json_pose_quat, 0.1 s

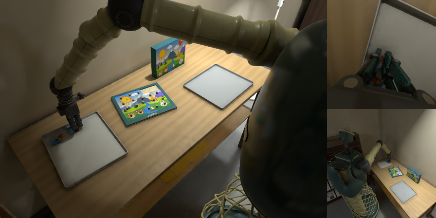R 906 -150 34, 0 0 -100, -82 57 1, 11. Base. Camera 307 462 859, 19 -69 -69, -96 -27 0
{"arm": {"position": [0.906, -0.150, 0.034], "rotation": [0.001, 0.463, -0.886, -0.003], "gripper": 0.011}, "base": [0.000, 0.000, 0.000]}

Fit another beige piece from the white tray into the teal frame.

{"arm": {"position": [0.902, -0.156, 0.059], "gripper": 0.000}}
